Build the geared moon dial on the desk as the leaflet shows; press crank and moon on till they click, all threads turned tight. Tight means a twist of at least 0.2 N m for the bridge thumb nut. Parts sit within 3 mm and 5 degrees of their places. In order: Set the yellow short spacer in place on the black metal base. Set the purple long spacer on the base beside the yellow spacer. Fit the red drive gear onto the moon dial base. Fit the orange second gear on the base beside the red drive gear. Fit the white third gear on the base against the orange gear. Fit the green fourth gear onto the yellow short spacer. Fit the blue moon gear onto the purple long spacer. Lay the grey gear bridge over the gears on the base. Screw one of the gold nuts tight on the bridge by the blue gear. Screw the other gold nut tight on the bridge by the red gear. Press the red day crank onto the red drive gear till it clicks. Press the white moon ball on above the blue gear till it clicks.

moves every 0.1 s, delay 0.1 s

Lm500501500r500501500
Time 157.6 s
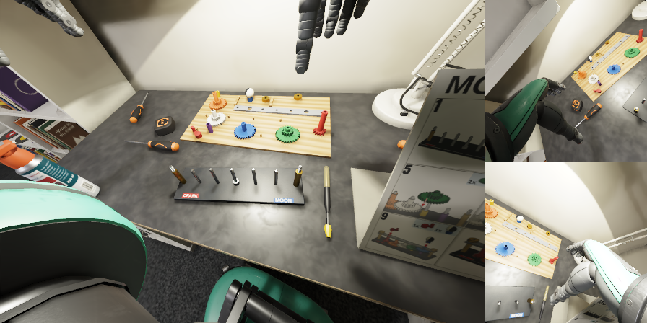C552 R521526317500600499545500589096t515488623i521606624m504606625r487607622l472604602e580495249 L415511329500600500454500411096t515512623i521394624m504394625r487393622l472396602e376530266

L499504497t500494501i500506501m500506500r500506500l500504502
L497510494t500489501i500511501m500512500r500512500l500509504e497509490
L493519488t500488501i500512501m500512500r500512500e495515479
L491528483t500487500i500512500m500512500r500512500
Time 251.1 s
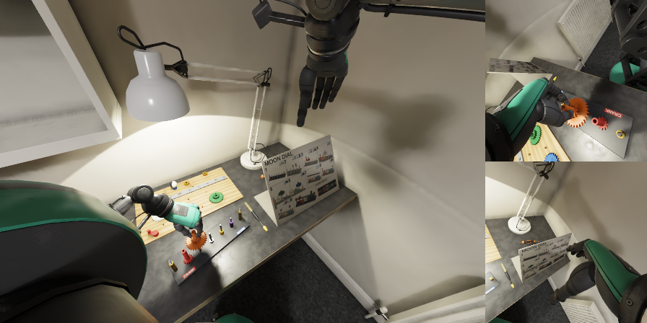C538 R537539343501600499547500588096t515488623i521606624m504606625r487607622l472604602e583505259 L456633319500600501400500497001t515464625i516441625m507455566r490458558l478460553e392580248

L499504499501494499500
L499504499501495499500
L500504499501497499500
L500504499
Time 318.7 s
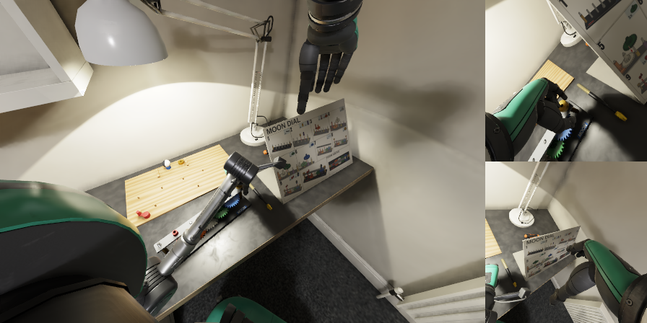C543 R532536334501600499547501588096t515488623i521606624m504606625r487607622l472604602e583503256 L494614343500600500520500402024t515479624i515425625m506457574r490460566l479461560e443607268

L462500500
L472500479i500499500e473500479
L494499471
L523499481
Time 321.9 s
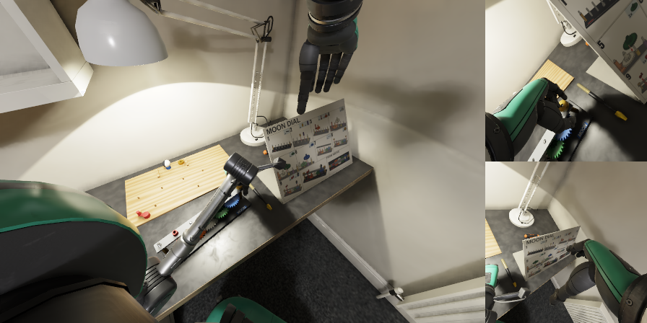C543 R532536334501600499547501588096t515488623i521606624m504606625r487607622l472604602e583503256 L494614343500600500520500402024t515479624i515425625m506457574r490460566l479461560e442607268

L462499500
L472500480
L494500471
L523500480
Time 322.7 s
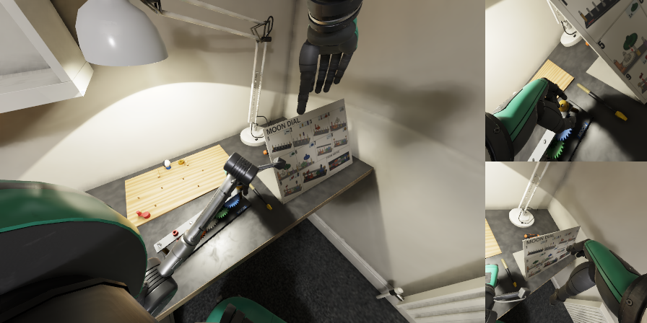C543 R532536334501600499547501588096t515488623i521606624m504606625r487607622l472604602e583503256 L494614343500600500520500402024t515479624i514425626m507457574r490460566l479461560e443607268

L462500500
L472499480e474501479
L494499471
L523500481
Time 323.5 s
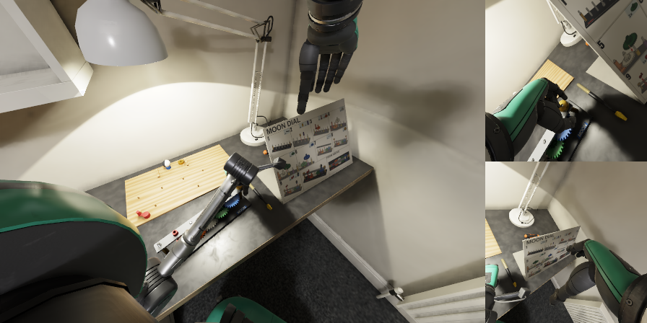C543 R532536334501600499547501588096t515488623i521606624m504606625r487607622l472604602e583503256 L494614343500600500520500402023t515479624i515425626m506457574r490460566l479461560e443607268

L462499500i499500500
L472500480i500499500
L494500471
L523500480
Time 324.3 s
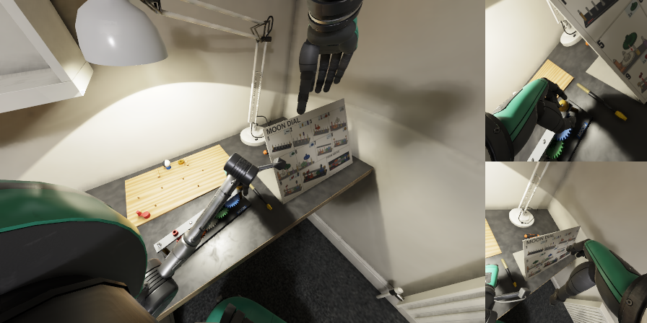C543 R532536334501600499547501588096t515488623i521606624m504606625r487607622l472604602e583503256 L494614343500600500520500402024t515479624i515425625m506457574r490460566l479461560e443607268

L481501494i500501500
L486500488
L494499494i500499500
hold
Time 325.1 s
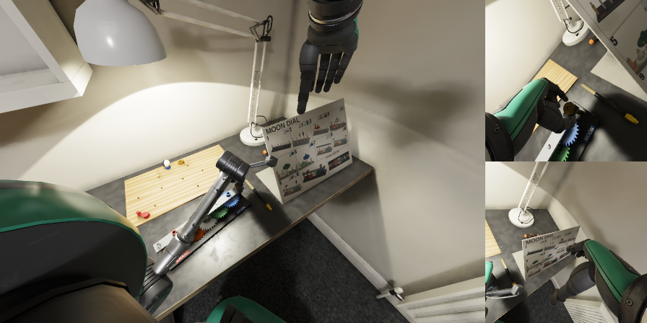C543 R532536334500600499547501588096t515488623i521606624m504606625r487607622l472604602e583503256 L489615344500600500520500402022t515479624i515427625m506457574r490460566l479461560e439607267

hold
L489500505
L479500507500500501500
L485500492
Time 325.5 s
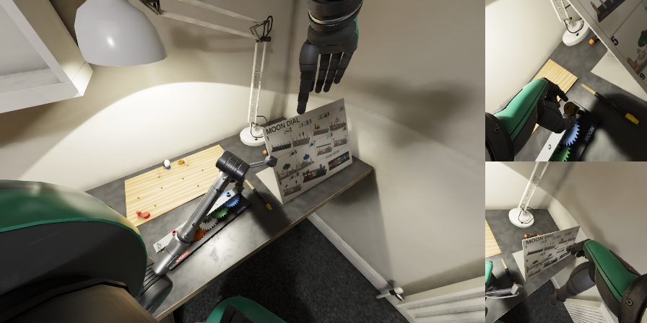C543 R532536334500600499547501588096t515488623i521606624m504606625r487607622l472604602e583503256 L487615345500600500520500402022t515479624i515427625m506457574r490460566l479461560e439607267

L501499476
L524499481
L538499499
L529500520i501503500
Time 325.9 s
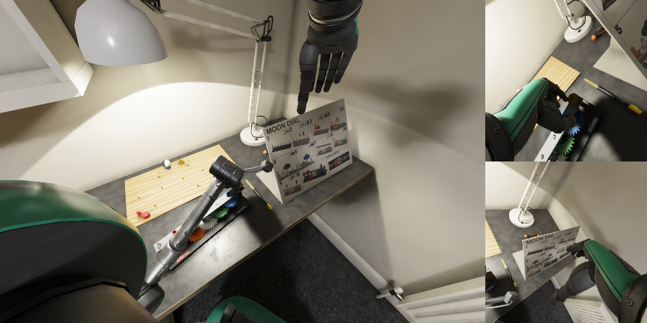C543 R532536334501600499547501588096t515488623i521606624m504606625r487607622l472604602e583503256 L487615340499600501520501402024t515479624i514424626m506457574r490460566l479461560e438607263

L507501529i502511500
L478499520i500504500
L462499500i500501500
L472499479e474500479
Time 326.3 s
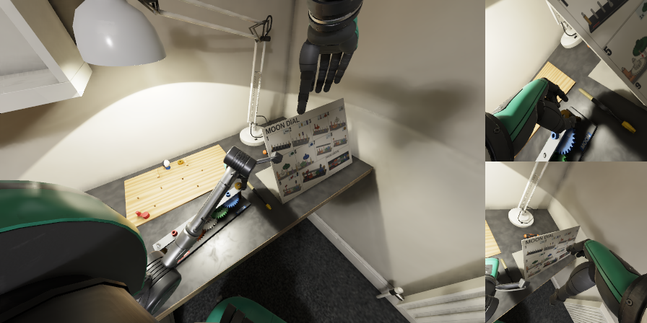C543 R532536334500600499547501588096t515488623i521606624m504606625r487607622l472604602e582503256 L490615348499600500520500402023t516480625i515428626m506457574r490460566l479461560e442607269

L494499471t496494499i500499500
L523500481t499498500
L538500500
L529500520
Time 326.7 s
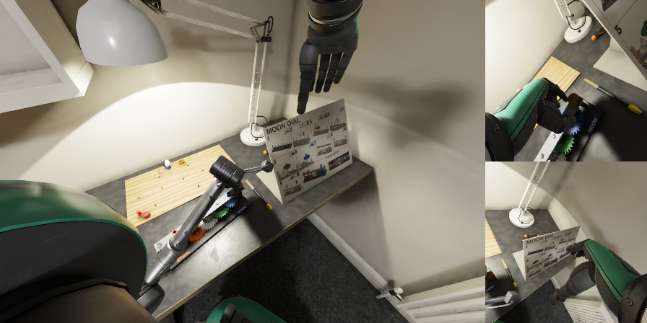C543 R532536334501600499547501588096t515488623i521606624m504606625r487607622l472604602e583503256 L487615340499600501520501402023t515479624i514425626m507457574r490460566l479461560e438607264

L507500528i502510499
L478500519
L462499500i500501500
L471499480
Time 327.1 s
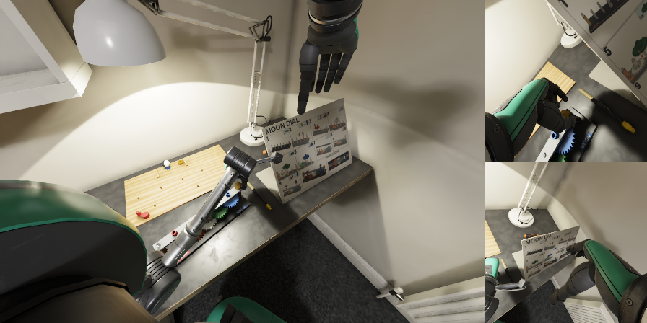C543 R532536334500600499547501588096t515488623i521606624m504606625r487607622l472604602e582503256 L490615348499600500520500402022t516480625i515428625m507457574r490460566l479461560e442607270

L493499471t496495499
L523500481
L538500500
L530500520
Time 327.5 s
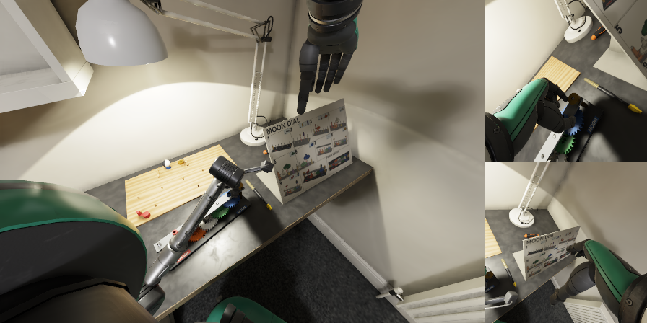C543 R532536334501600499547501588096t515488623i521606624m504606625r487607622l472604602e583503256 L487615340499600501520501402023t515479624i514425626m507457574r490460566l479461560e438607263

L508501528i502510499e509496522
L478499519i501503499
L461499500
L472499479i500499500
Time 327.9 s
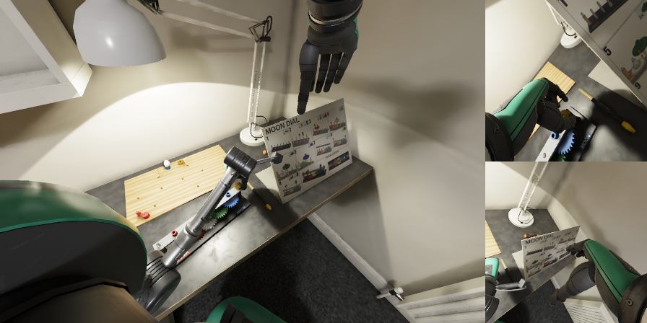C543 R532536334500600499547501588096t515488623i521606624m504606625r487607622l472604602e582503256 L490615348499600500520500402022t517480624i515428625m507457574r490460566l479461560e441606270

L494499471
L523500481
L538500500
L529500520
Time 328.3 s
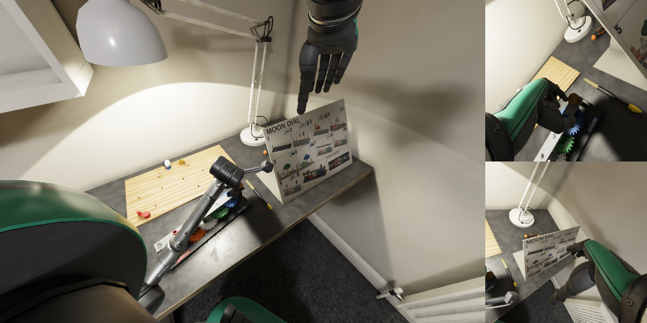C543 R532536334501600499547501588096t515488623i521606624m504606625r487607622l472604602e583503256 L487615340499600501520501402023t515479624i514425625m507457574r490460566l479461560e438607263

L508501528i502510500
L478500519
L462499500i500501500
L471499480t499500500
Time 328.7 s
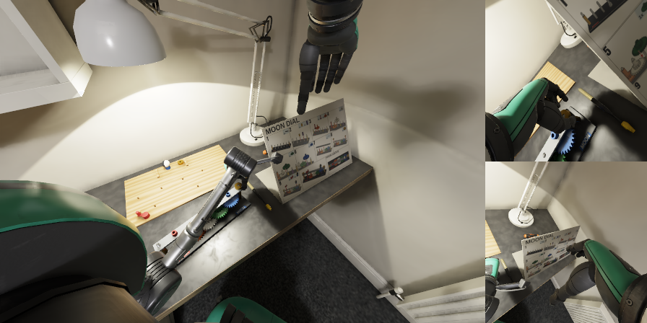C543 R532536334500600499547501588096t515488623i521606624m504606625r487607622l472604602e582503256 L490615348499600500520500402022t516480624i515428625m506457574r490460566l479461560e442607269

L493499471t495495500
L522500481e507502497
L538500500t500499500
L530500520i501502500
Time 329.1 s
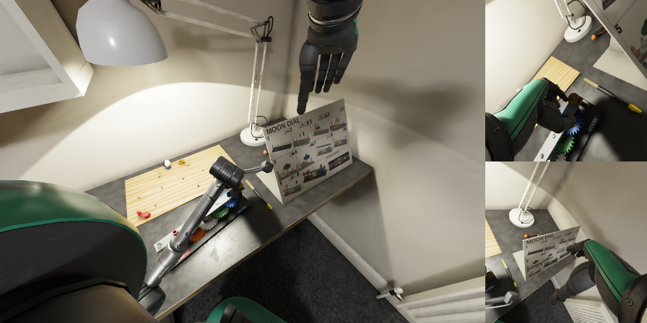C543 R532536334501600499547501588096t515488623i521606624m504606625r487607622l472604602e583503256 L486615340500600500520500402022t515479625i515428625m506457574r490460566l479461560e438607263

L509500528i502510500
L479499519t500501500
L462499500i500501500
L471500480
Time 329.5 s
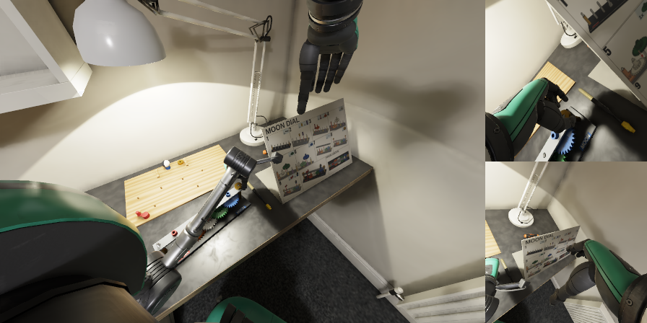C543 R532536334500600499547501588096t515488623i521606624m504606625r487607622l472604602e582503256 L490615348499600500520500402022t516479625i515428626m507457574r490460566l479461560e442607269

L493499471t495495499i500499500
L523500481t499498500
L538500500t500499500
L530500520
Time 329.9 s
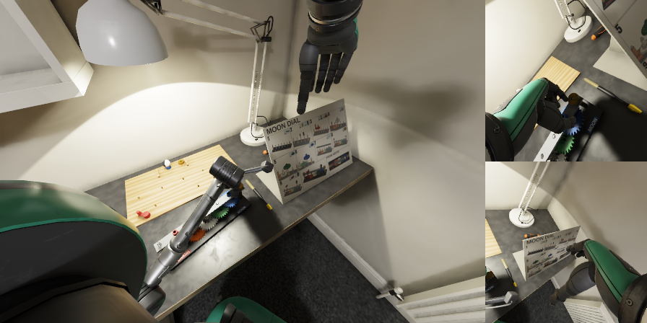C543 R532536334501600499547501588096t515488623i521606624m504606625r487607622l472604602e583503256 L487615340499600501520501402024t514479624i514425626m507457574r490460566l479461560e438607263

L510500527i502510499
L489500514e493498507
L481500494i500501500
L485500488
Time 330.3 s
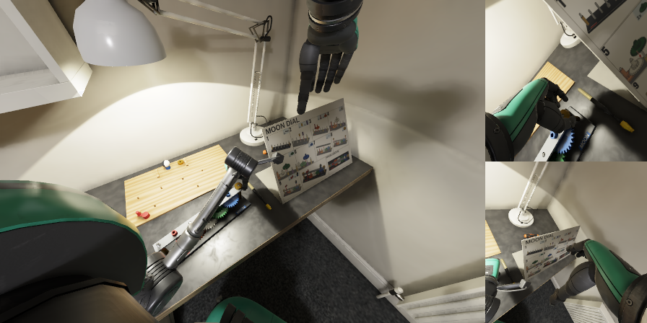C543 R532536334500600499547501588096t515488623i521606624m504606625r487607622l472604602e582503256 L492615347499600500520500402022t515479624i515428625m507457574r490460566l479461560e443607269

hold
hold
hold
hold
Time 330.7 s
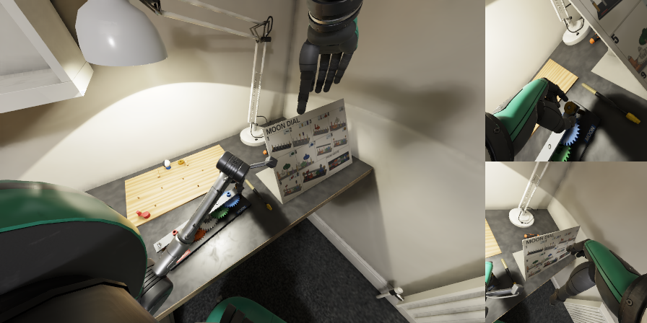C543 R532536334501600499547501588096t515488623i521606624m504606625r487607622l472604602e583503256 L489615344500600500520501402022t515479624i515427625m507457574r490460566l479461560e440607267

L500500499
hold
hold
hold
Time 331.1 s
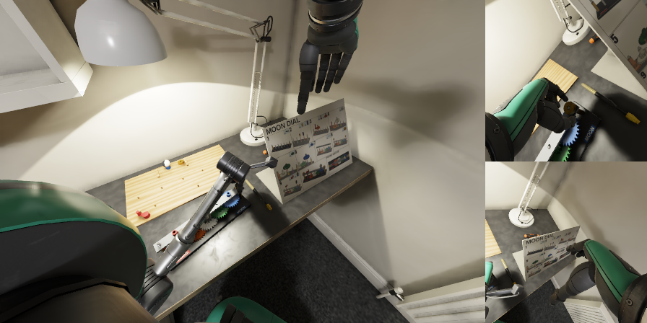C543 R532536334501600499547501588096t515488623i521606624m504606625r487607622l472604602e583503256 L489615344500600500520500402022t515479624i515427625m507457574r490460566l479461560e440607266

L500501500
hold
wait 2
L500498499
L500498499500500499500t500497500i500503500
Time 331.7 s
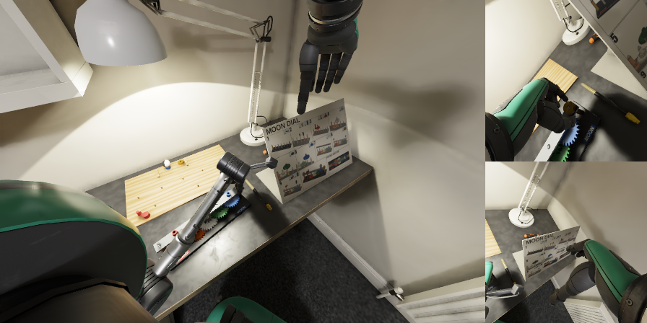C543 R532536334500600499547501588096t515488623i521606624m504606625r487607622l472604602e583503256 L489616344499600500520500402022t515479624i515427625m507457574r490460566l479461560e440607266

L501498500t500495500i500505500
Lt500495500i500505500
Lt500495500i500505500
Lt500495500i500505500
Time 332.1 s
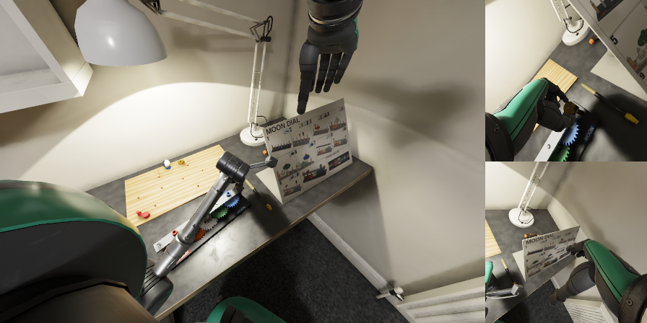C543 R532536334500600499547501588096t515488623i521606624m504606625r487607622l472604602e583503256 L489615344500600500520500402016t515475624i515431626m507457574r490460566l479461560e440607266

Lt500495500i500501500
Lt501495498i501507498
Lt502482494i503520493m500500497r500500498l500500498
Lt503471488i505532487r500500497
Lt504467486i506535485m500500497r500500497l501500497
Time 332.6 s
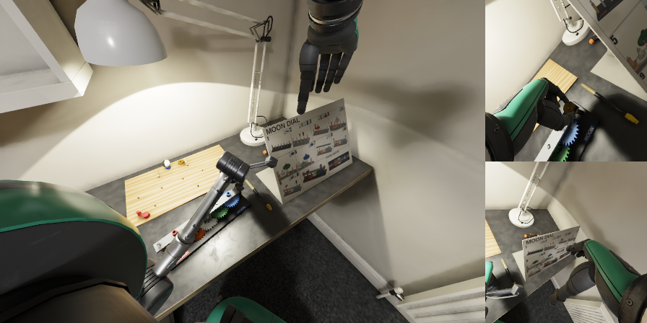C543 R532536334500600499547501588096t515488623i521606624m504606625r487607622l472604602e583503256 L489615344500600500520500402010t515471624i515434625m507457573r490460565l479461559e440607266

Lm500500497r500500497
Li505533485m500500497r500500497l501499497
Lm500500497r500500497
Lm500500497r500500497l500500498
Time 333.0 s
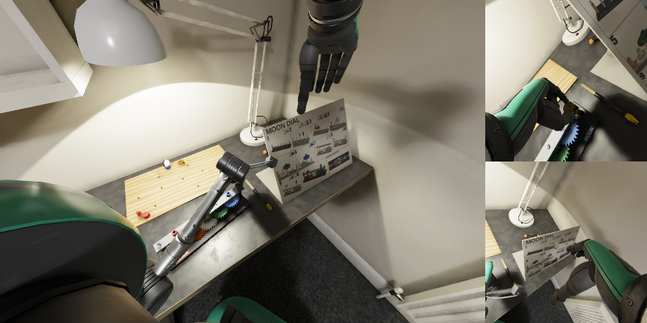C543 R532536334500600499547501588096t515488623i521606624m504606625r487607622l472604602e583503256 L489615344500600500520500402010t514470624i515435625m507456569r490460561l479461555e440607266

Lm500500497r500500497l500500498
hold
Lm500500497r500499498l500499498
L499500499500501500500
L499499499500508500500
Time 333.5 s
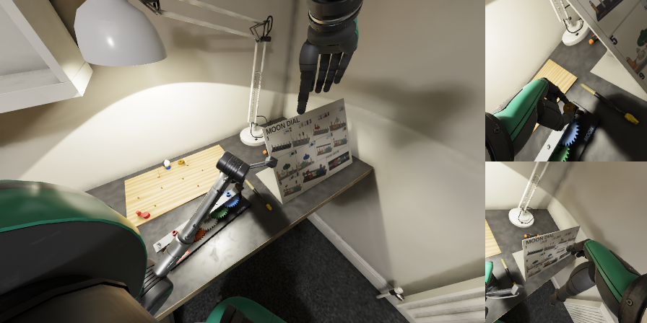C543 R532536334500600499547501588096t515488623i521606624m504606625r487607622l472604602e583503256 L489615344500600500519500402010t514470624i515435625m507456566r490460558l479460553e440607266

L499499499500515500500t505468486m500499499r499499499l500499499
L499499499500518500500
L500499499500517500500
L500499500500516499500r500499499
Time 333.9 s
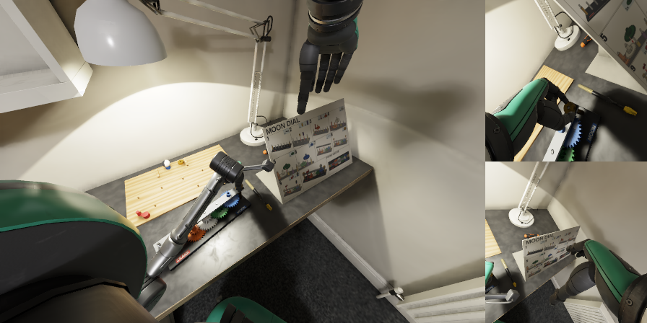C543 R532536334500600499547501588096t515488623i521606624m504606625r487607622l472604602e583503256 L489615344500600500503500400010t517470624i515434625m507456563r490459557l478459551e435606266

L501499500500514499500
L501499499500513500500
L501499499500512500500t497469486r500499499l500499500
L501499499500510499500
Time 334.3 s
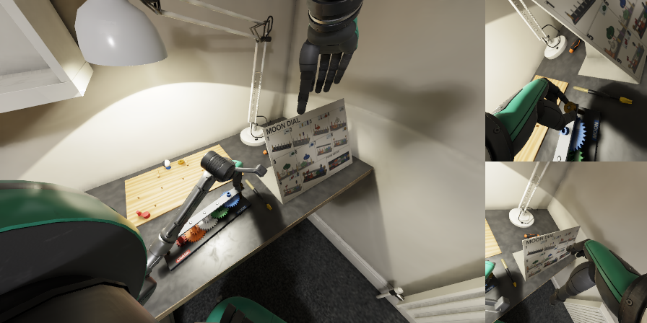C543 R532536334501600499547501588096t515488623i521606624m504606625r487607622l472604602e583503256 L489615344500600500482500402009t520469624i515434625m507455563r490458556l478459551e430605266

L501499499500509499500
hold
L501499499500503500500
Lt495469487
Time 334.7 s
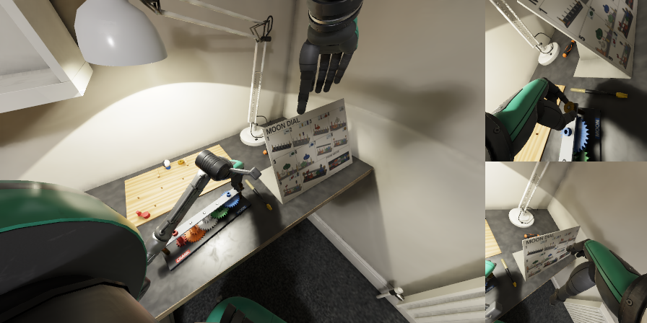C543 R532536334501600499547501588096t515488623i521606624m504606625r487607622l472604602e583503256 L489615344500600500471500404009t520469624i515434625m507455563r490457556l478458551e428604266

hold
Li507534484
L501499499500504500500
L501499499500507500500
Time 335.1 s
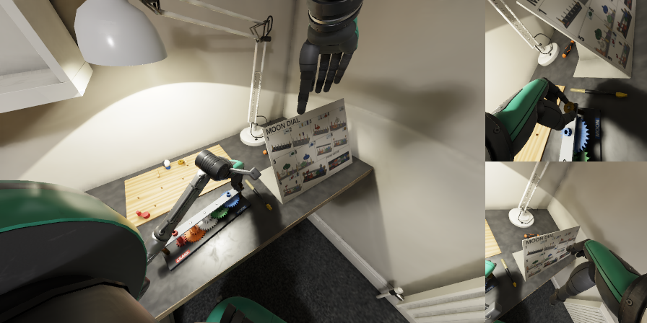C543 R532536334501600499547501588096t515488623i521606624m504606625r487607622l472604602e583503256 L489615344500600500470500404009t519469624i515434625m507455563r490457556l478458551e427604266

L500499499500508500500
L500499499500507500500t495469486
L500499499500507500500
L500499499500506500500
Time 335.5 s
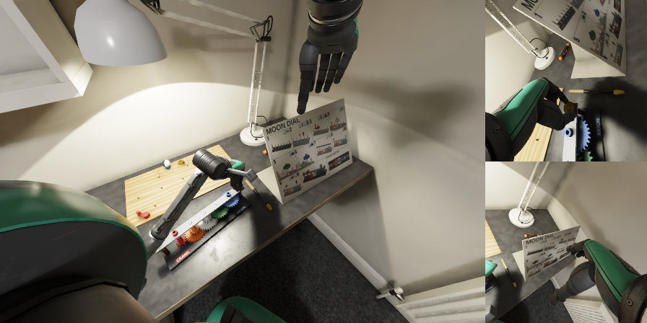C543 R532536334501600499547501588096t515488623i521606624m504606625r487607622l472604602e583503256 L489615344500600500462500408009t519469624i515434625m507455563r490457556l478458551e425603266

hold
Lt494469487
hold
hold
L500499499499503500500t493469486i507535483
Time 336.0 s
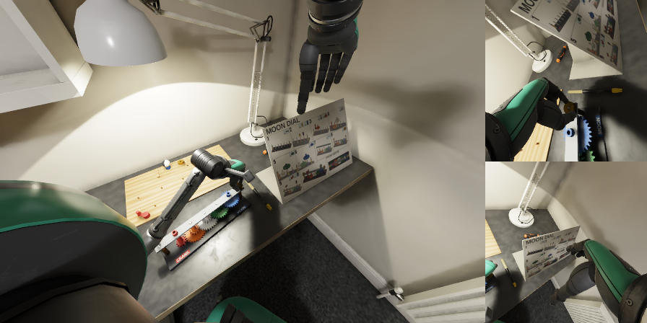C543 R532536334500600499547501588096t515488623i521606624m504606625r487607622l472604602e583503256 L489615344500600501457500410009t519469624i515434625m507455563r490457556l478458551e424603267

L500499499499505499500
L500499500500506500500
L500499499500506500500
L500499499500505500500
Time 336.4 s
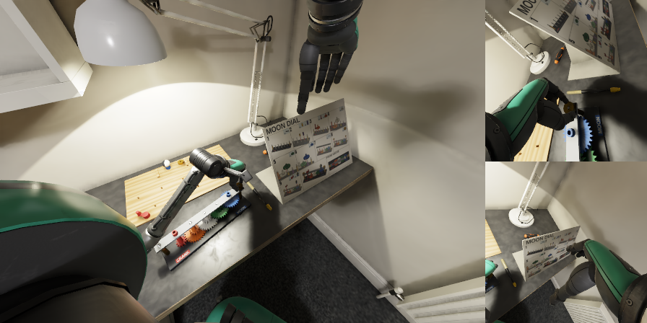C543 R532536334500600499547501588096t515488623i521606624m504606625r487607622l472604602e583503256 L489615344500600500453500412010t518470624i515434625m507455563r490457556l478458551e423603267

L500499500500500500500
Lt492469486
hold
hold
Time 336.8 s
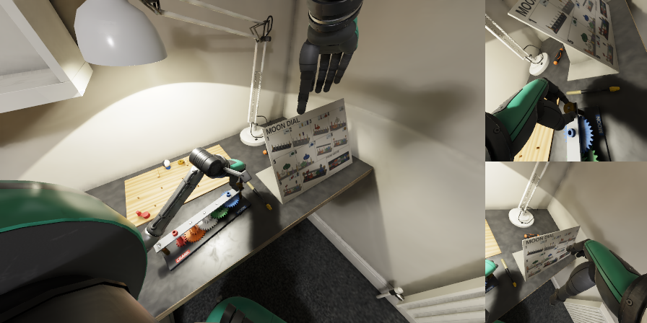C543 R532536334500600499547501588096t515488623i521606624m504606625r487607622l472604602e583503256 L489615344500600500452500412010t518470624i515434625m507455563r490457556l478458551e423602267

hold
Lt496472489i506532486
Lt497487496i503515496
Lt500501500i500499500
hold
L500500499t499501500i500499500
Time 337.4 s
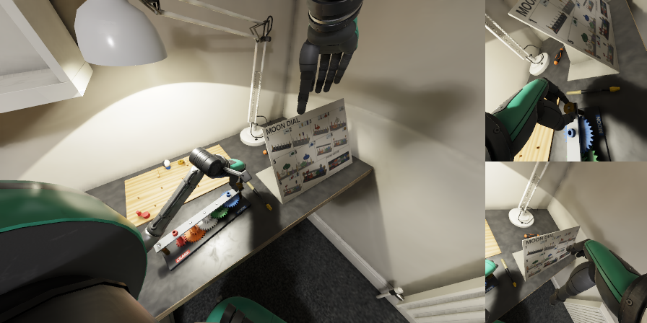C543 R532536334500600499547501588096t515488623i521606624m504606625r487607622l472604602e583503256 L489615344500600500452500412012t517471624i515433626m507455563r490457556l478458551e423602268

Lt499501500i500499500
Lt499503500i500497500
Lt499509500i501492500m500501505r500502504l501502503
Lt499508500i501494500m500500506r500501504l500501503
Lt499505500i500498500m500500506r500502507l500501504
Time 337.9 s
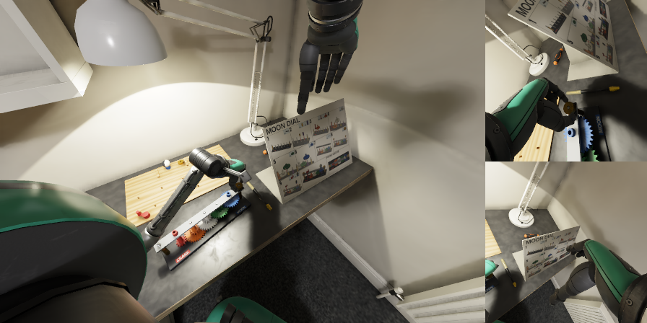C543 R532536334500600499547501588096t515488623i521606624m504606625r487607622l472604602e583503256 L489615344500600500451500413019t516476624i515428626m507456564r490458557l478458552e423602268

Lt499501500m499500506l500501502
Lm499501505r500500504l501502504
Lr500500502
Lr500500502l501501503
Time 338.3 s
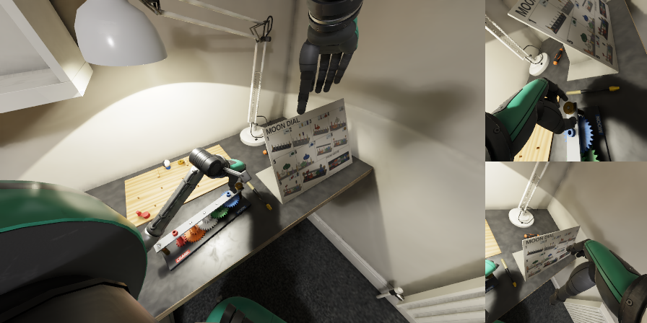C543 R532536334500600499547501588096t515488623i521606624m504606625r487607622l472604602e583503256 L489615344500600500451500413024t515480624i515426626m506457573r490460563l478460556e423602268

hold
L500499500r500500501
L500494500
L500486500
L496482503
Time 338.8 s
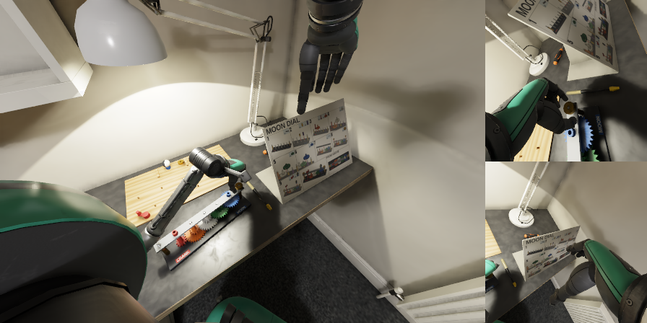C543 R532536334500600499547501588096t515488623i521606624m504606625r487607622l472604602e583503256 L489615344500600500451500413024t515480624i515426626m506457573r490460566l479461559e423602268

L490483508500499500500
L479487517500495500500
L468492525500490500500
L459496531500485500500
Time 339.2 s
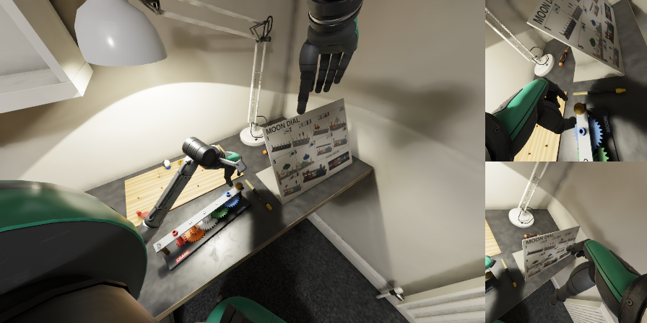C543 R532536334500600499547501588096t515488623i521606624m504606625r487607622l472604602e583503256 L485608347500600500454500411024t515480624i515426626m506457573r490460566l479461559e423601272

L455499534500482500500
L454502534500480501500
L454504533500480501500
L453504533500480501500
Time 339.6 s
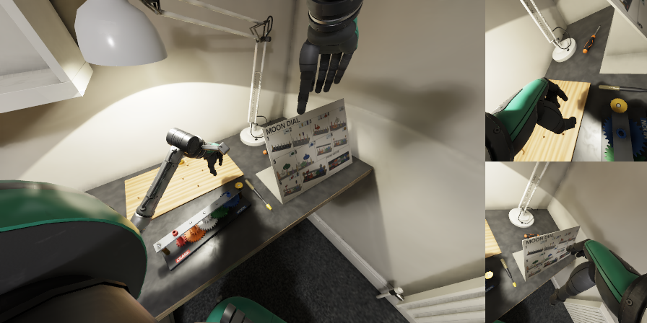C543 R532536334500600499547501588096t515488623i521606624m504606625r487607622l472604602e583503256 L469607359501600500473500404024t515480624i515426626m506457573r490460566l479461559e421600274

L453504533500480501500
L452503533501480501500
L453503533501480501500
L453502533500480501500
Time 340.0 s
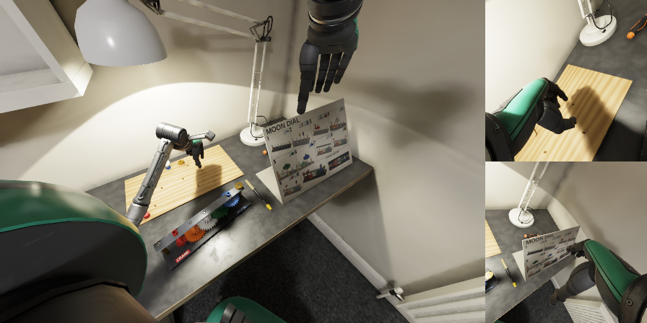C543 R532536334500600499547501588096t515488623i521606624m504606625r487607622l472604602e583503256 L450608373500600499501499400024t515480624i515426626m506457574r490460566l479461559e421598279

L454501533500480501500
L454503533501480501500
L455507533501481501500
L459516529500482501500
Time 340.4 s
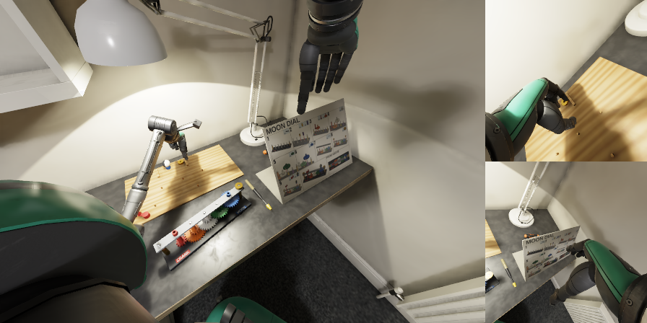C543 R532536334500600499547501588096t515488623i521606624m504606625r487607622l472604602e583503256 L428609388500600500532499405024t515480624i515426626m506457574r490460566l479461559e421594287

L466525525500485501500
L476531517501490501500
L486532510
L495525504
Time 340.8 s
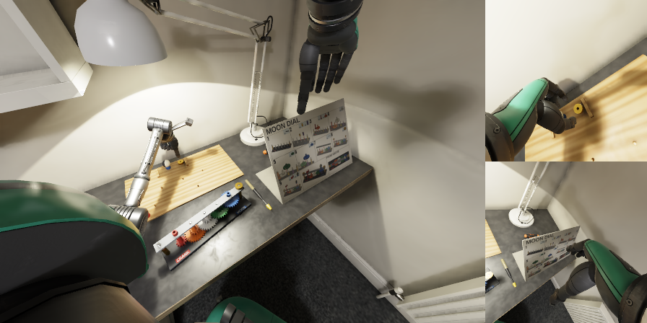C543 R532536334501600499547501588096t515488623i521606624m504606625r487607622l472604602e583503256 L413618398501600499552499414024t515480624i515426626m506457574r490460566l479461559e423590294

L499515501
L500507500
hold
hold
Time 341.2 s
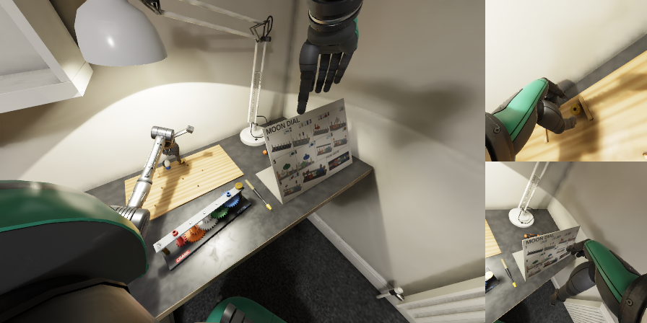C543 R532536334500600499547501588096t515488623i521606624m504606625r487607622l472604602e583503256 L412626400500600500552500415024t515480624i515426626m506457574r490460566l479461559e424591294

hold
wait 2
L501506501
L502513502t500497500i500504500
L501516501t500495500i500506500
